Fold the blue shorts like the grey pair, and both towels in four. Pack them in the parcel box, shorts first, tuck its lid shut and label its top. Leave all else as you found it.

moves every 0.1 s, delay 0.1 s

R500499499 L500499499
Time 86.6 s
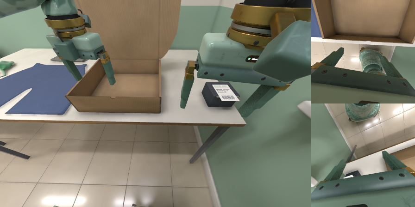C547 R528542284500600499402500520110e597499265 L450549321501600501598499480110e388513290 E511547

E510497
E534491
R500500500 E567482
E598474
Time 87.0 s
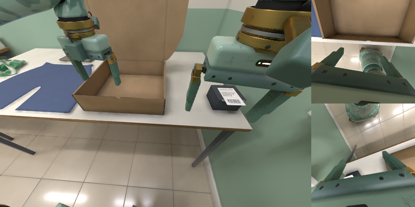C546 R531542283500600499403500524110e599499261 L454549323501600501597499476110e390514295 E514546

E619468
E624466
E612469
E585477
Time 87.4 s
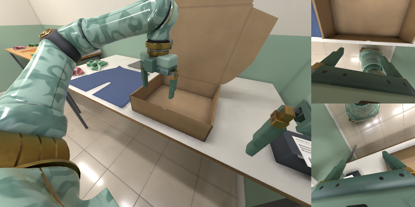C539 R551545262499600499424500565110e602502212 L501552332501600500576499435110e431516335 E540539

hold
hold
hold
hold
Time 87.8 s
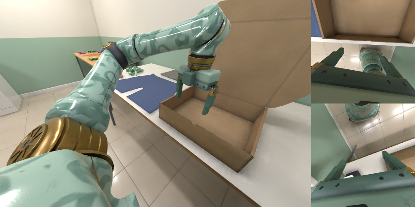C535 R558547244499600499446500584110e593504182 L530553326501600500554499416110e464518349 E557535

hold
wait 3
B501504500
B501510501
B502516502
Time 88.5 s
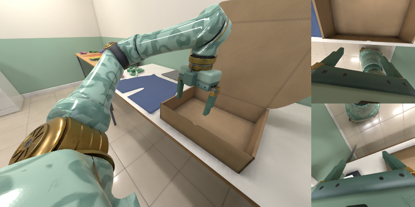C535 R558547244499600500446500584110e593504182 L531553326501600500554500416110e465518350 E557534

B503522503
B504527503
B505533504
B505538505
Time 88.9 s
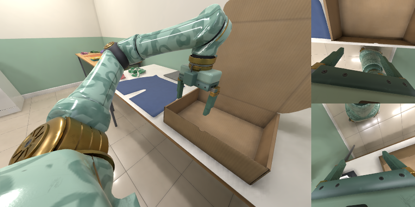C535 R558547244499600500446500584110e593504181 L531553326501600500554500416110e465518349 E557534

B506543505
B507549506
B507553506
B507557507
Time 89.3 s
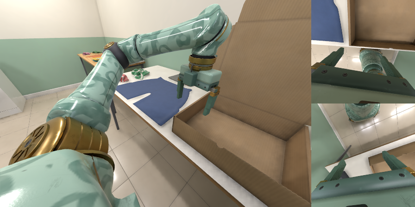C535 R558547244499600500446500584110e593504182 L531553326501600500554500416110e465518350 E557534

B508560508
B509563508
B509566508
B509569508
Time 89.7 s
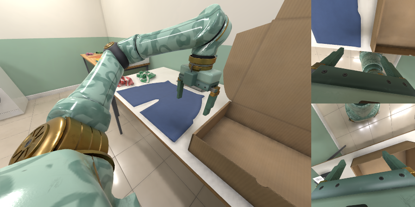C535 R558547244499600500446500584110e593504181 L531553326501600500554500416110e465518349 E557534

B509570508
B509571508
B510572509
B510572509
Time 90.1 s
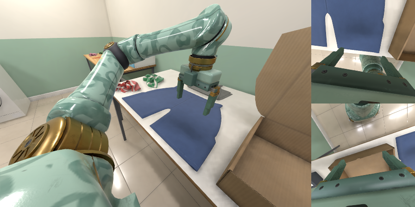C535 R558547244499600499446500584110e593504181 L531553326501600500554499416110e465518349 E557534

B509571509
B509570508
B509569508
L500500500 B509567508
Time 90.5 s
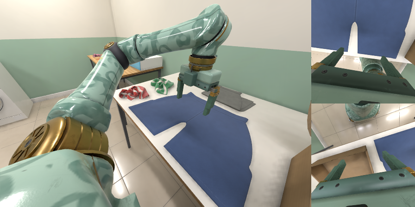C535 R558547244499600499446500584110e593504181 L531553326501600500554499416110e465518349 E557534

B509565508
B509562508
B508559507
B507555506
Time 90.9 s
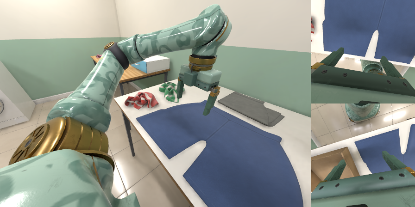C535 R558547244499600499446500584110e593503181 L531553326501600500554499416110e465518349 E557534

B507550506
B506545506
B505541505
B505536504
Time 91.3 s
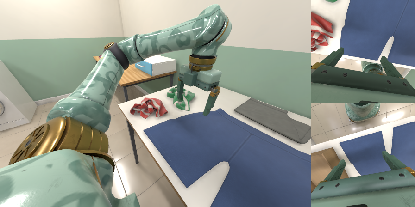C535 R558547244499600499446500584110e593503181 L531554326501600500554499416110e465518349 E557534

B504530503
B503524503
B503518502
B502512502
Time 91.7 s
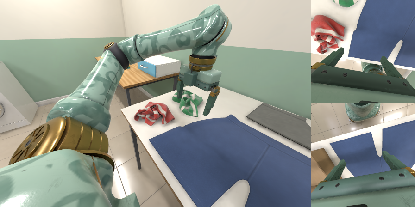C535 R558547244499600499446500584110e593503181 L531554326501600500554499416110e465518349 E557534

B501506501
hold
hold
hold
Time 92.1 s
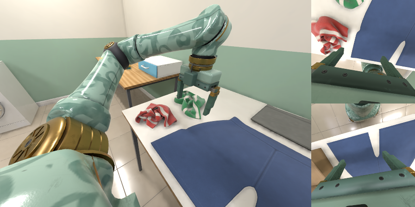C535 R558547244499600499446500584110e593503181 L531553326501600500554499416110e465518349 E557534

hold
E498500
E482501
E453502
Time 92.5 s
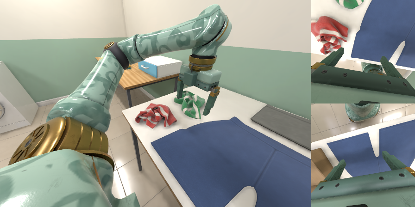C535 R558547244499600499446500584110e593504181 L531553326501600500554499416110e465518349 E557534

E419504
E389505
E369506
E363507
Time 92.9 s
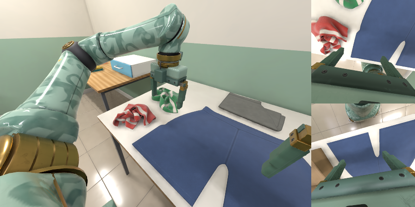C536 R551547261499600499424500565110e602503210 L501553331501600500576499435110e432518335 E541535

E371506
E392505
E424504
hold
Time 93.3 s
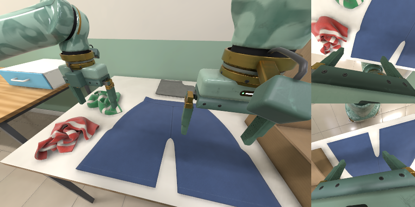C537 R525546284500600499401500515110e595503268 L446553317501600501599499485110e385517282 E508537

hold
hold
hold
hold
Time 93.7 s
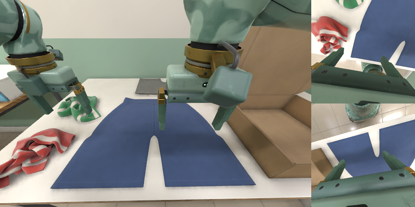C538 R517546287500600499400500500110e589502282 L433552308501600501600499500110e378517265 E500537

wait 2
E500507
E500529
E500560
E500589
E500601
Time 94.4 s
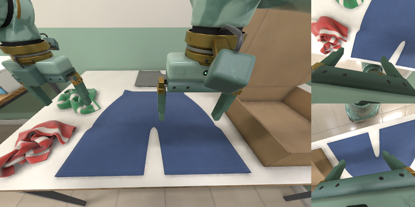C544 R517544288500600499400500500110e588500283 L433550310501600501600499500110e378515266 E500543

E500593
E500565
hold
hold
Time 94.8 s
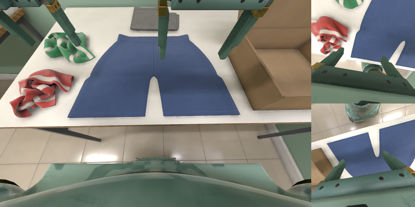C566 R517536294500600499400500500110e589493289 L433543315501600501600499500110e378507272 E500566

hold
hold
hold
hold
R498503493496498499489 L509498516505498501489
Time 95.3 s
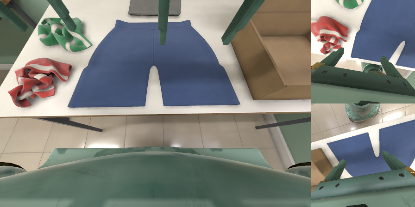C569 R517536295500600499400500500110e589492290 L433542316501600501600499500110e378507273 E500569

R497506487492496499478 L518497533510496501478
R497507486490495499500 L523497539512495501500
R497507486490494499490 L523496539513495502490
R496507485491494499500 L521496539513495502500
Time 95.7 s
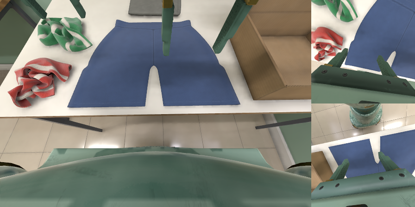C569 R516538291502599489400501495088e587494292 L439541328499599512600500505088e384506280 E500569

R496507485491495499489 L521496539513495501489
R497506485490495499500 L522496539513495501500
R497506485490495499489 L522495539513494501489
R497507485490495499500 L522495539513494502500
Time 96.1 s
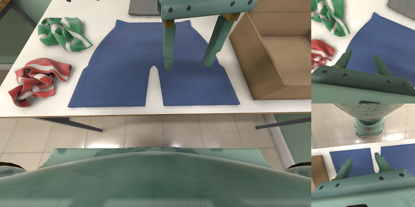C569 R514541284505596474401501485056e584497295 L450540347494595531599502514056e394505289 E500569

R496507485490495499489 L522494539514495502489
R496506486491495499500 L522495539514495501500e528508518
R497505487491495499500 L520495536513496501500
R498503492494497499500 L512496523508498501500
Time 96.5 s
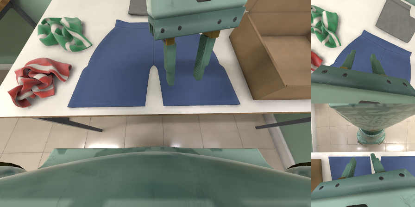C569 R513544278510592461403501477045e580501298 L459537364489588546597500523045e407506297 E500569

R500501496498499500500
L501498500
L501499499501500500500
hold
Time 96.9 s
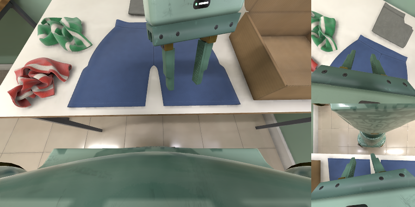C569 R513545276511590458403500476045e579503299 L461537368487585550597500524045e411507299 E500569

L500500499
B502498498
B504494494
B507490490
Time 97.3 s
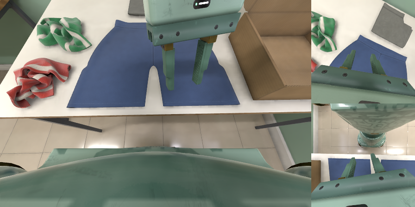C569 R513545276511590458403500476045e579503299 L461537368488585551597500524045e411507299 E500569

B510485487
B512481483
B514479480
B515477478
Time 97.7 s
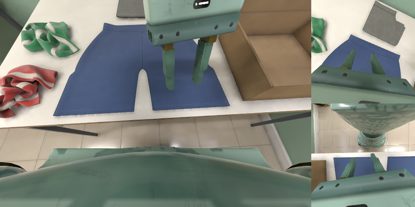C569 R513545276511590458403500476045e577503299 L461537368487585551597500524045e409507297 E500569

B516474477
B517473476
B517473476
B517474476
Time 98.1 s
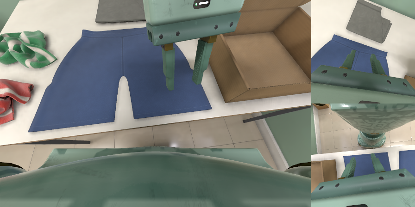C569 R513545276510590458403500476045e579503299 L461537368487585551597500524045e411507299 E500569

R499499499 B516476477
B514478480
B513481483
B511484485
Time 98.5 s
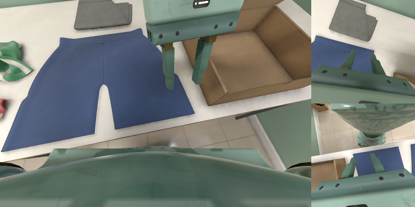C569 R512544276510590458403500476045e577503299 L461537368487585551597500524045e410507298 E500569

B508488489
B505492493
hold
hold
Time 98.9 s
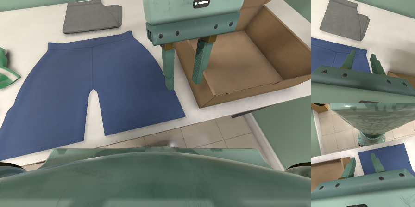C569 R512544276510590458403500476045e578503299 L461537368487585551597500524045e411507299 E500569

hold
R501516498 L501520503
R503533496501500500497 L503541507499500500497
R503538497 L502549509
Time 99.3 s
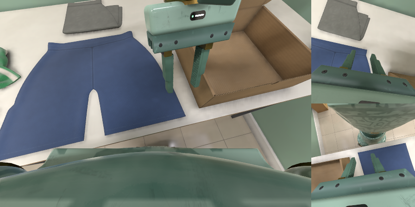C569 R513550276511590458403500476045e579505300 L462543369487585550597500524045e411509300 E500569

R503535497502500501500 L502544507499500499500
R503531496 L502539505499501499500
R502529496 L502537505499501499500
R502527498502501500500 L501534505
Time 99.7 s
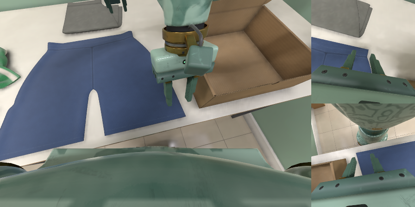C569 R514565275510591460403500476042e581514302 L462562372488587549597500524042e411520302 E500569

R501525498 L501529504499500500497
R501521498502500501497 L501524501499500500497
R501518499501500501497 L501521500499500499500
R501516499501500500500 L500518500
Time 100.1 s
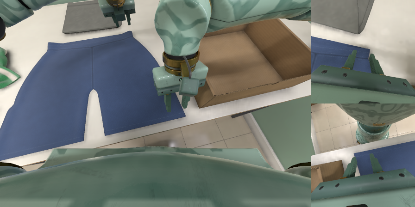C569 R514574274509592462403500476039e581520303 L463574374488587547597500524039e412528303 E500569

R500514499 L499515500
R500512499 L500512499
R500510500 L500510499
R500509500 L500508499
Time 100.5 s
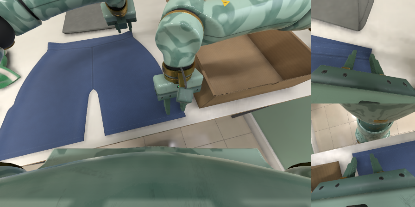C569 R515581274509592462403500476039e581524304 L463581374489588547597500524039e412532303 E500569

R500507499 L500505500
L500502500
L500500499
hold
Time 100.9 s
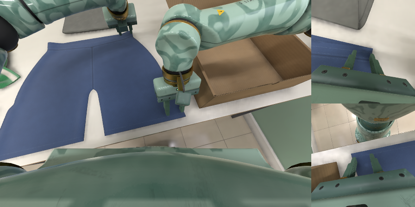C569 R514584274509592462403500476039e581526304 L463584374489588547597500524039e412533303 E500569

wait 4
L501498499
hold
hold
hold
R501502500 L500501500
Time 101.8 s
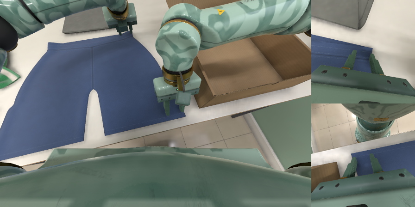C569 R514584274509592462403500476039e581526304 L463583374489588547597500524039e412533303 E500569

R502504500 L501503501
R502504500 L501504501
R502503500 L501504501
R501502500 L500502500
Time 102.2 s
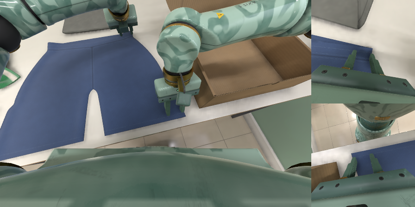C569 R515585274509592462403500476039e582526304 L463585374489588547597500524039e413534304 E500569

hold
R500500499
hold
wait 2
R500501499 L500501499
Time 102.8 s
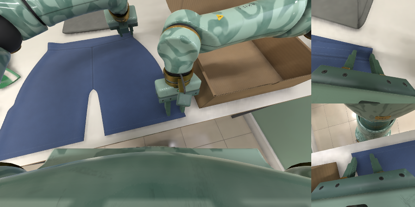C569 R515586274509592462403500476039e582527304 L463585374489588547597500524039e413534304 E500569

R500503499 L500503499
hold
hold
hold
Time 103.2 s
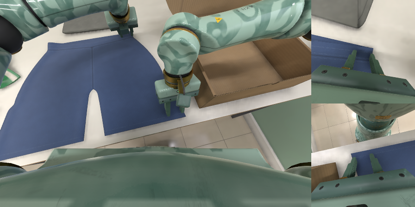C569 R515587274509592462403500476039e582527304 L463586374489588547597500524039e413535304 E500569

hold
R500502500 L500501500
R500503500 L500503500
R500502500
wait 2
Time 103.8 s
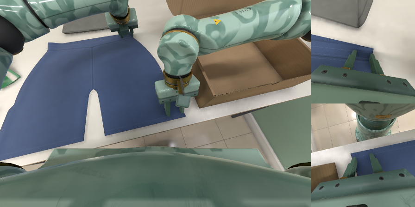C569 R515588275509592462403500476039e582528304 L463587374489588547597500524039e413536304 E500569

hold
hold
R500502499 L500502499
R500503499 L500503499
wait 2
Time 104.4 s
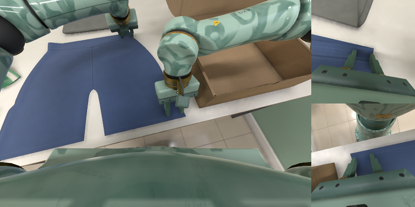C569 R515588275509592462403500476039e582528304 L463588375489588547597500524039e413536304 E500569

R499502499500500500497 L499502499500500500496
R498502499500500500492 L498502499499500500492
R497502499 L497502499
R497502499500500500496 L496502499500500500496
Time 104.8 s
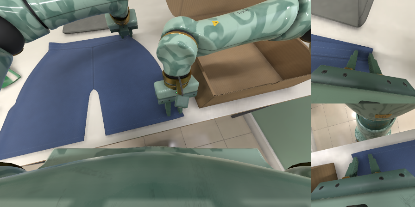C569 R515588275509592462403500477031e581528304 L463588374489588547597500524031e413536304 E500569

R497502499 L496502499
R497502499500500500496 L496502499500500500496
R497502499
R498502499500500500496 L497502500499500500496
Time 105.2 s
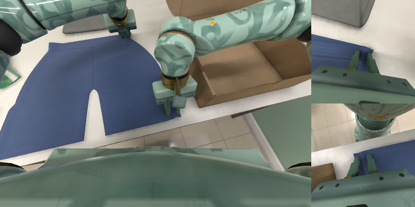C569 R514588274509592462403500477023e580528305 L462588374489588547597500524024e412536303 E500569

R498502499 L497502500
R498502499
L498502500
hold
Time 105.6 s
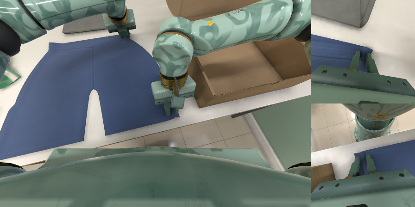C569 R513588274509592462403500477019e579529305 L461588374489588546597500524020e411536303 E500569

R500502499500500500496 L498502500500500500496
R499502499
hold
hold
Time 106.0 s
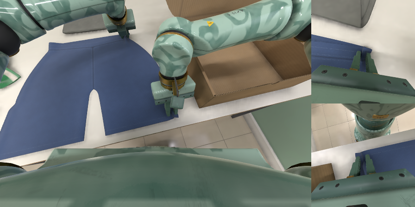C569 R513588274509592462403500477016e579529305 L461588374489588547597500523016e411536303 E500569

R500502499500500500496 L498502500500500500495
hold
hold
R500502499500500500494 L499502500500499501494
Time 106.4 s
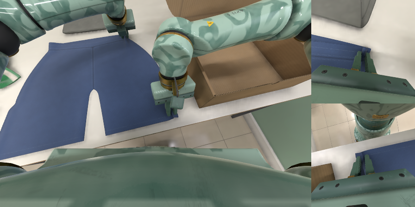C569 R513588274509592463403500477012e579529305 L461588374489588547597499523012e410536303 E500569

R500502499500500500494 L499502500500499501494
L499502500500500500500
hold
hold
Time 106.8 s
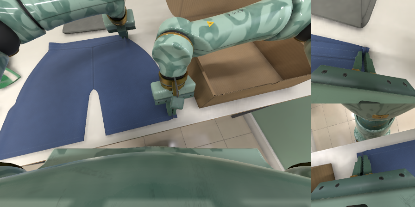C569 R513588274509592463403500477004e579529305 L461588374489588547597500523009e411536303 E500569

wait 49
R498496499 L497496500
R496491498 L496491499
R495488498 L495487499
R496486498 L495486499
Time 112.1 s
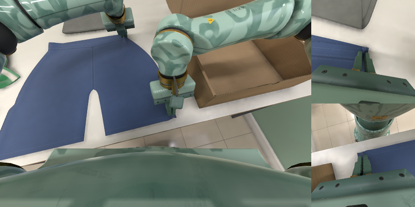C569 R512586274509592463403500477004e578528305 L460586373489588547597500523009e410535302 E500569

R496486498 L495486499
R496487498 L496487498
R495487498 L496487498
R496488498 L496488499
